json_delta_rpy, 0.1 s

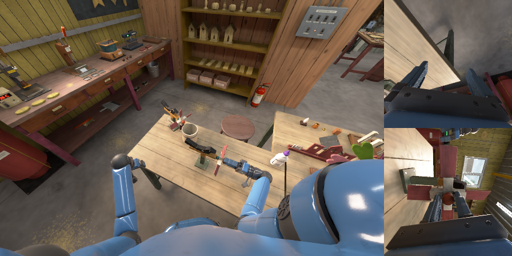R 419 -272 160, 58 82 2, -22 13 97, 35. L 490 278 111, 29 4 -96, -20 98 -2, 94. Base. Camera 107 -13 877, 64 -11 -76, -17 -99 0

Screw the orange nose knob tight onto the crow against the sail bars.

{"right": {"rotation": {"roll": -6.8, "pitch": -9.8, "yaw": 0.4}}}
